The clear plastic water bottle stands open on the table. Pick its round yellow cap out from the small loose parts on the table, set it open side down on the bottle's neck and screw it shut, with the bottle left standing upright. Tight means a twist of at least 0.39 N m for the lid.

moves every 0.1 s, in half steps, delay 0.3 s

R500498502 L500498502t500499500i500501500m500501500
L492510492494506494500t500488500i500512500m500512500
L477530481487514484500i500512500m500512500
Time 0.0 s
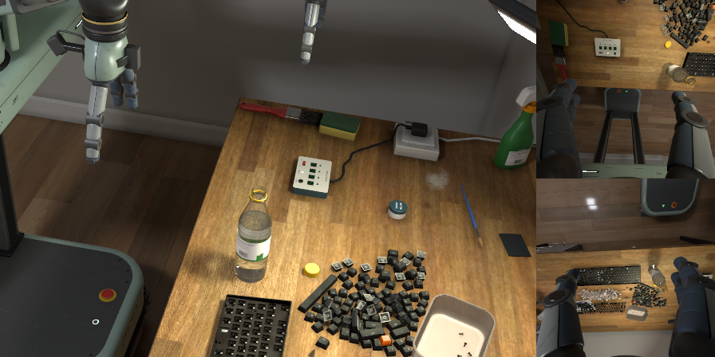C538 R452653471500600500516500599126t500425646i512574647m488574647e435602487 L531657561500600500484500401126t500575645i512426647m488426647e509602571

L465548469479522477500t500489500i500511500m500511500
L459556465477526471500t500493500i500504500m500504500
L461558463475528469500t500494500i500504500m500504500
L461558463475528469500i500504500m500504500
L461558463475528471500t500501500i500504500m500504500
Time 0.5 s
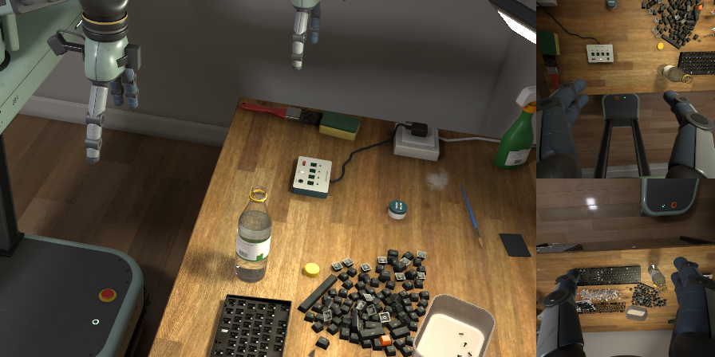C538 R452653471500600500516500599126t500425646i512574647m488574647e436602487 L527662557509599492476494403106t500562646i512439647m488439647e502607573

L461558463475528471500t500500499
L461558463475528471500t500502500i500501500m500501500
L461558465475528471500t500494501i500506501m500506501
L461558465475528471500t500499500i500500499m500500499
L461558463475528471500t500490500i500506500m500506500
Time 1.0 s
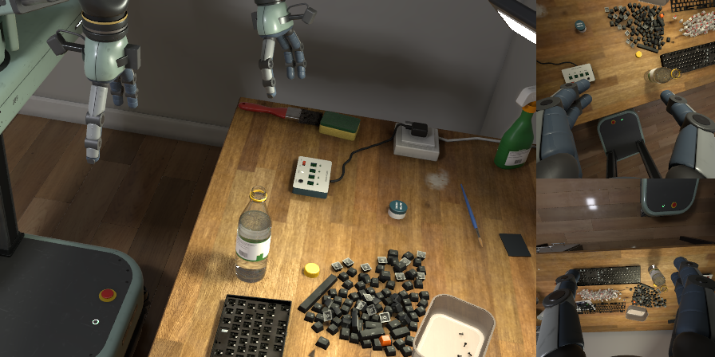C538 R452653471500600500516500599126t500425646i512574647m488574647e435602487 L518676547528590468451484414098t500559646i512444647m488444647e480625579

L463560463475528471500t500501500i500499500m500499500
L463560463475528471500t500502500i500498500m500498500
L467562463475528471500
L469562463475528471500t500502499
L475564461475528471500
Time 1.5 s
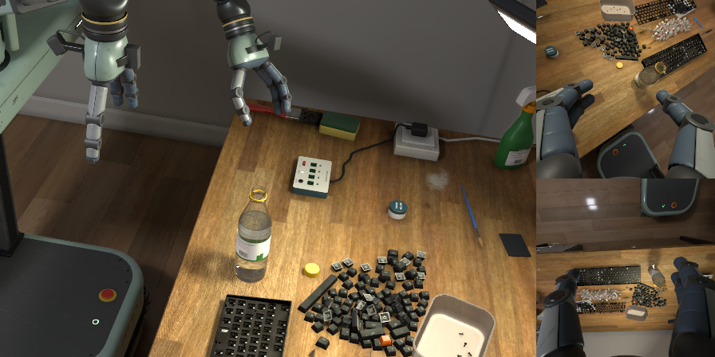C538 R452653471500600500516500599126t500425646i512574647m488574647e435602487 L511688539536577447432483428090t500554646i512447647m488447647e468639583

L479566461475528469500
L487566460475528469500
L493568460475528471500
L501568460475528471500
L507566462475526471500
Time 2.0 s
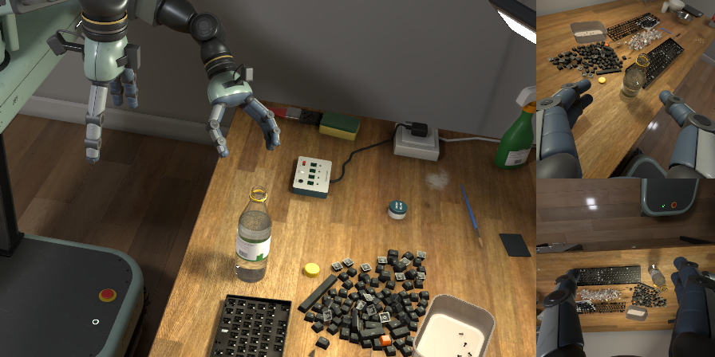C538 R452653471500600500516500599126t500425646i512574647m488574647e435602487 L505702530538556427416488447095t500557645i512445647m488445647e461659587

L509550470481520477500
L505528484487512484500
L502508494
hold
hold
